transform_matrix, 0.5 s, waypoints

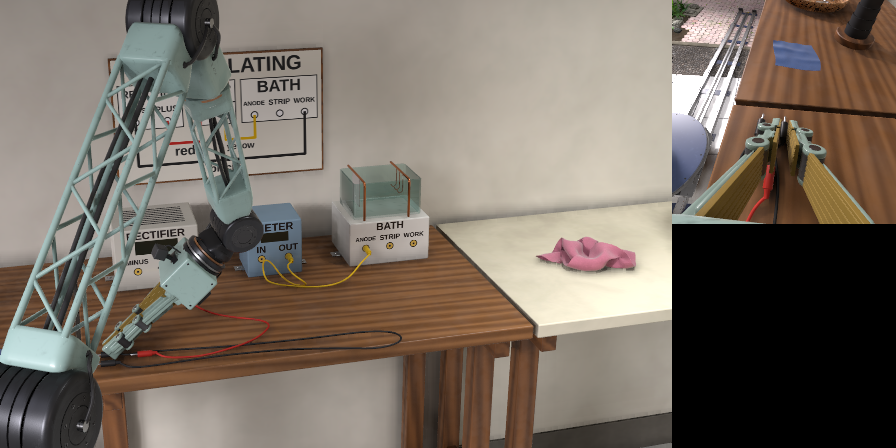R 600 183 28, -32 65 -69, 90 45 0, 11. Base. Camera -991 -697 948, 90 25 -35, 26 -97 0
matrix: -0.307 0.895 -0.324 0.600 0.616 0.446 0.649 0.183 0.725 0.000 -0.688 0.028; gripper: 0.011
base: 0.000 0.000 0.000

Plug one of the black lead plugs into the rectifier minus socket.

matrix: -0.193 0.957 -0.217 0.618 0.654 0.290 0.699 0.186 0.731 -0.007 -0.682 0.065; gripper: 0.000
